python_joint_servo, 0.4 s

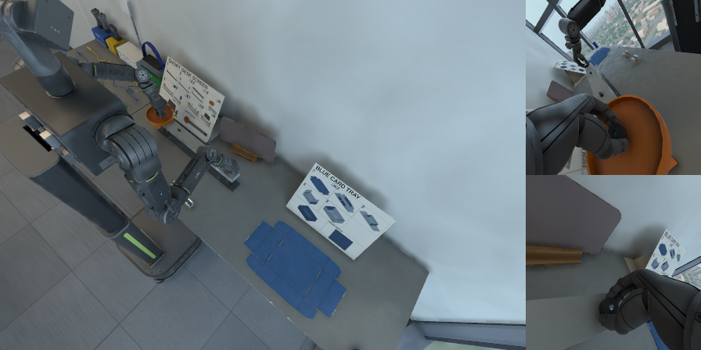R joints -11 11 -12 103 -24 -71 65, 405 -255 140, 1 2 -100, 70 -71 0, 22, tips 14 20 104, 20 55 105, 4 55 105, -9 36 47, -18 35 43. L joints 26 48 -54 78 96 -59 -90, 410 244 144, 0 -1 -100, 7 100 -1, 22, tips 15 -20 104, 19 -54 106, 6 -55 105, -8 -37 47, -19 -35 43. Torso joints 937. Base. Camera -64 -666 1251, 44 21 -87, 62 -78 12
right.servo_j([-0.189, 0.195, -0.205, 1.799, -0.416, -1.241, 1.132])
right.gripper.move(0.022)
right.move_thumb(0.014, 0.020, 0.104)
right.move_index(0.020, 0.055, 0.105)
right.move_middle(0.004, 0.055, 0.105)
right.move_ring(-0.009, 0.036, 0.047)
right.move_little(-0.018, 0.035, 0.043)
left.servo_j([0.450, 0.842, -0.943, 1.359, 1.683, -1.031, -1.566])
left.gripper.move(0.022)
left.move_thumb(0.015, -0.020, 0.104)
left.move_index(0.019, -0.054, 0.106)
left.move_middle(0.006, -0.055, 0.105)
left.move_ring(-0.008, -0.037, 0.047)
left.move_little(-0.019, -0.035, 0.043)
torso.move(0.937)
base.move(0.000, 0.000, 0.000)

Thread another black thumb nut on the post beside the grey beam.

right.servo_j([-0.095, -0.111, -0.036, 1.671, -0.746, -1.415, 1.379])
right.gripper.move(0.007)
right.move_thumb(0.016, 0.041, 0.097)
right.move_index(0.018, 0.044, 0.101)
right.move_middle(0.005, 0.046, 0.102)
right.move_little(-0.018, 0.034, 0.043)
left.servo_j([0.522, 0.804, -1.000, 1.287, 1.705, -1.148, -1.731])
left.gripper.move(0.007)
left.move_thumb(0.014, -0.041, 0.098)
left.move_index(0.018, -0.044, 0.102)
left.move_middle(0.005, -0.044, 0.101)
left.move_ring(-0.008, -0.037, 0.046)
left.move_little(-0.018, -0.035, 0.043)
